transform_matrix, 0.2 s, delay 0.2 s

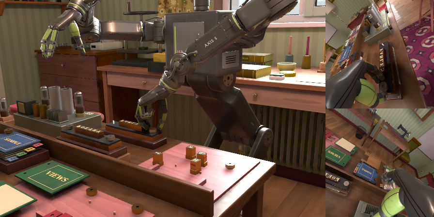R 562 -104 289, 0 0 -100, 100 0 0, 96, tips 15 -12 123, 21 106 124, 4 106 125, -13 107 122, -28 104 102. L 411 137 61, 0 0 -100, -50 87 0, 26, tips 15 -26 124, 24 -67 125, 6 -68 125, -10 -40 66, -21 -39 59. Base. Camera 1055 902 375, -65 -72 -25, -74 67 -3
right matrix: 0.000 1.000 -0.003 0.562 1.000 0.000 -0.001 -0.104 -0.001 -0.003 -1.000 0.289; gripper: 0.096; thumb: 0.015 -0.012 0.123; index: 0.021 0.106 0.124; middle: 0.004 0.106 0.125; ring: -0.013 0.107 0.122; little: -0.028 0.104 0.102
left matrix: -0.866 -0.500 -0.001 0.411 -0.500 0.866 0.000 0.137 0.001 0.001 -1.000 0.061; gripper: 0.026; thumb: 0.015 -0.026 0.124; index: 0.024 -0.067 0.125; middle: 0.006 -0.068 0.125; ring: -0.010 -0.040 0.066; little: -0.021 -0.039 0.059
base: 0.000 0.000 0.000

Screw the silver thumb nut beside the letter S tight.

right matrix: 0.000 1.000 -0.001 0.562 1.000 0.000 -0.001 -0.103 -0.001 -0.001 -1.000 0.289
left matrix: -0.537 -0.843 -0.004 0.410 -0.843 0.537 0.002 0.138 0.001 0.004 -1.000 0.059; middle: 0.007 -0.068 0.125
